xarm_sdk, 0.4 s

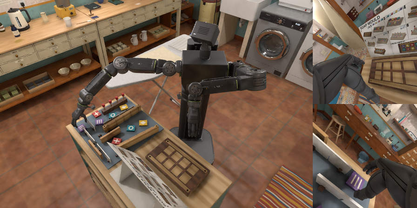R 328 -780 890, 0 1 -100, 74 -67 0, 56, tips 13 5 105, 20 74 105, 5 73 105, -9 34 56, -18 33 50. L 488 -91 1093, 0 0 -100, -100 0 0, 81, tips 13 10 103, 18 -89 104, 3 -90 105, -11 -90 102, -24 -88 86. Base. Camera 1194 -193 1936, -72 -7 -70, -8 100 -2
right.set_servo_cartesian([327.8, -780.0, 890.1, -179.7, -0.2, 47.7])
right.set_gripper_position(586)
right.move_thumb(12.7, 5.4, 104.7)
right.move_index(19.8, 73.6, 105.3)
right.move_middle(5.2, 73.5, 105.2)
right.move_ring(-8.5, 34.1, 55.5)
right.move_little(-18.0, 33.0, 50.1)
left.set_servo_cartesian([488.3, -91.2, 1093.1, 179.9, 0.1, -89.9])
left.set_gripper_position(850)
left.move_thumb(12.6, 10.3, 103.3)
left.move_index(17.7, -89.0, 104.3)
left.move_middle(3.3, -89.5, 105.2)
left.move_ring(-10.6, -90.1, 102.1)
left.move_little(-23.6, -87.9, 85.7)
base.move(0.0, 0.0, 0.0)

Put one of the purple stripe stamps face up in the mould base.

right.set_servo_cartesian([332.0, -781.8, 855.7, -180.0, 0.2, 47.2])
right.move_thumb(12.8, 5.2, 104.7)
right.move_index(19.8, 73.8, 105.3)
right.move_middle(5.2, 73.3, 105.3)
right.move_ring(-8.6, 34.4, 55.5)
right.move_little(-17.4, 33.3, 50.3)
left.set_servo_cartesian([488.3, -91.5, 1092.9, 179.9, 0.1, -89.9])
base.move(0.1, -0.1, 0.0)
